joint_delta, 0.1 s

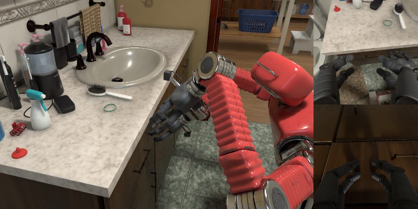R joints 133 12 -97 108 53 -89 9, 671 42 701, 76 0 -65, 0 100 0, 27, tips 18 -22 146, 18 21 146, -18 21 146, -18 -21 147. L joints 155 58 -74 112 -84 99 -42, 579 270 946, 62 -9 -78, -14 -99 0, 56, tips 18 36 146, 18 -36 147, -18 -36 146, -18 36 147. Torso joints 50. Camera 413 917 1392, 23 -82 -52, -96 -27 -1

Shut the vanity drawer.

R498502501488499509488501t500500500i500500500m500500500r500499501 L500500500500500500500499t500500500i500500500m500500500r500500500
